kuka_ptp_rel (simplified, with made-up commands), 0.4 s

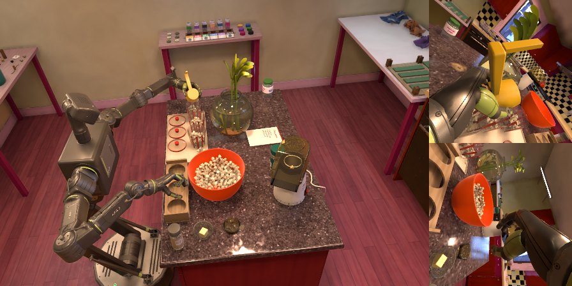R joints 127 80 -112 130 77 -35 -18, 471 -234 1169, 71 -7 -70, 34 91 25, 42, tips 15 19 124, 24 75 125, 6 76 125, -10 40 66, -21 39 59. L joints 59 67 -36 23 146 -91 -5, 485 571 1127, 20 -97 -13, -98 -20 1, 67, tips 17 -6 125, 21 -88 126, 4 -89 125, -13 -90 121, -28 -85 109. Torso joints 452. Base. Camera 671 -1177 2267, -3 75 -66, 100 -2 -7

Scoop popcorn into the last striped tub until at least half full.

R: PTP_REL {A1 0.21, A2 -0.08, A3 0.16, A4 -0.07, A5 0.36, A6 -0.24, A7 -0.11}
R: GRIP(42.2)
L: PTP_REL {A1 5.94, A2 4.05, A3 -4.80, A4 11.30, A5 -12.00, A6 2.20, A7 1.06}
L: GRIP(52.7)
SET_torso({t1 -1.8})
